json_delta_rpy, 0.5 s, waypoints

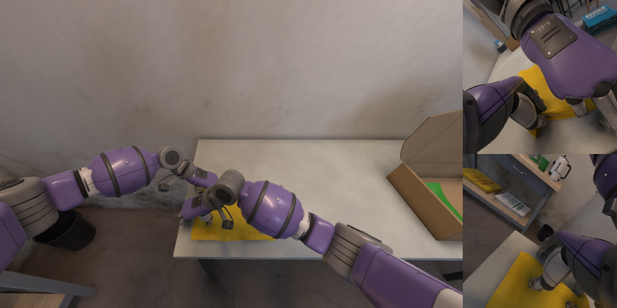R 349 109 836, 1 0 -100, 1 100 0, 49, tips 15 15 125, 24 79 125, 6 79 125, -10 40 66. L 446 83 835, 0 0 -100, 1 100 0, 7, tips 15 -32 125, 23 -54 125, 6 -55 125, -10 -40 66. Base. Head 0 46. Camera 132 0 1386, 70 0 -72, 0 -100 0

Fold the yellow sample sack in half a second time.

{"right": {"position": {"x": 0.1, "y": -0.3, "z": -3.9}, "rotation": {"roll": 0.4, "pitch": 0.2, "yaw": 0.0}, "grip": 0.49, "thumb": {"thumb_x": 1.0, "thumb_y": 3.0, "thumb_z": -1.0}, "index": {"index_x": 0.0, "index_y": 0.1, "index_z": 0.0}, "middle": {"middle_x": 0.2, "middle_y": -0.6, "middle_z": 0.2}, "ring": {"ring_x": -0.1, "ring_y": 0.2, "ring_z": -0.8}}, "left": {"position": {"x": -1.8, "y": -9.2, "z": 8.4}, "rotation": {"roll": 0.1, "pitch": 0.1, "yaw": 0.0}, "grip": 0.00, "thumb": {"thumb_x": 0.0, "thumb_y": -7.7, "thumb_z": -1.1}, "index": {"index_x": 0.5, "index_y": 7.1, "index_z": -0.1}, "middle": {"middle_x": 0.0, "middle_y": 7.9, "middle_z": 0.4}, "ring": {"ring_x": 0.0, "ring_y": -0.8, "ring_z": -0.4}}, "base": {"forward": -0.1, "left": 0.0, "turn_left": 0.0}}
